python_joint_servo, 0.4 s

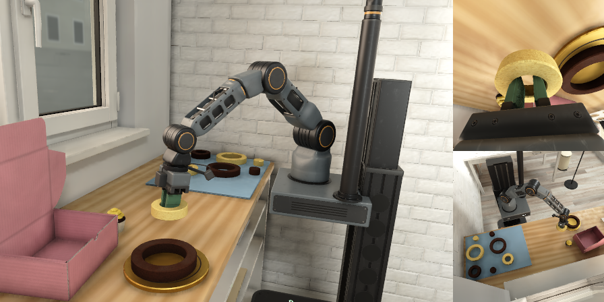R joints -50 46 79 -1 47 6, 431 431 93, 9 9 -99, -70 71 0, 18. Torso joints 491. Base. Camera 85 1306 475, 21 -95 -23, -97 -23 5
arm.servo_j([-0.864, 0.804, 1.388, -0.020, 0.823, 0.097])
arm.gripper.move(0.018)
torso.move(0.491)
base.move(0.000, 0.000, 0.000)

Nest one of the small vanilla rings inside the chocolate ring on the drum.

arm.servo_j([-1.004, 1.031, 0.977, -0.006, 1.007, 0.042])
arm.gripper.move(0.019)
